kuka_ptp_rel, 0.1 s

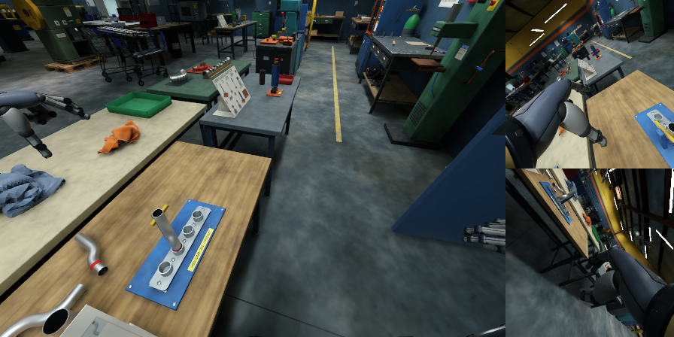R joints -5 116 -79 79 44 84 6, 259 -620 992, 53 9 -84, 44 82 36, 44, tips 15 17 124, 24 76 126, 6 76 125, -10 41 66, -21 39 59. L joints 56 47 -4 91 74 -91 -9, 588 354 1215, 23 -25 -94, -84 44 -32, 96, tips 15 12 123, 23 -106 124, 6 -106 125, -10 -40 66, -21 -39 60. Torso joints 731. Base. Head -10 42. Camera 133 -15 1450, 73 -13 -67, -17 -98 0

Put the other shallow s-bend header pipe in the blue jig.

R: GRIP(44.4)
L: PTP_REL {A1 -3.14, A2 0.28, A3 0.00, A4 -2.25, A5 1.08, A6 1.11, A7 -7.25}
